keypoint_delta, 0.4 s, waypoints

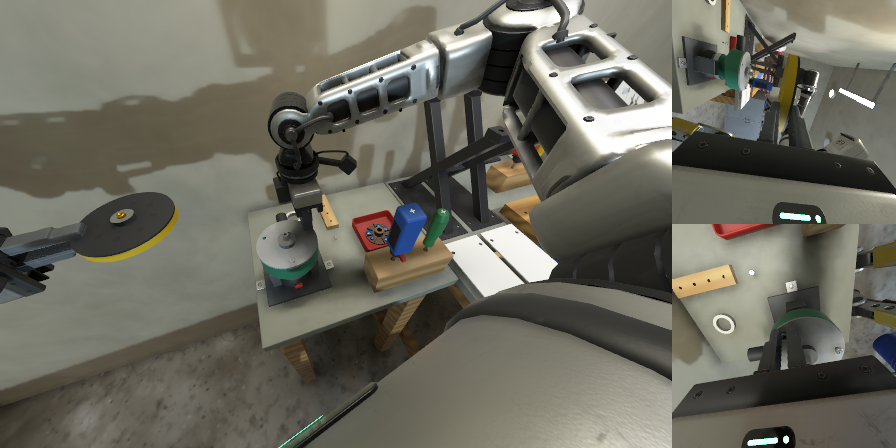R -63 346 319, 0 100 0, 34 0 -94, 10. L -353 242 193, 90 0 43, 0 -100 0, 13. Base. Head -30 48. Camera 502, 0 74 67, 100 0 0

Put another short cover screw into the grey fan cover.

R500504500496500510504500490 L500500500500512499500486500 B500500500
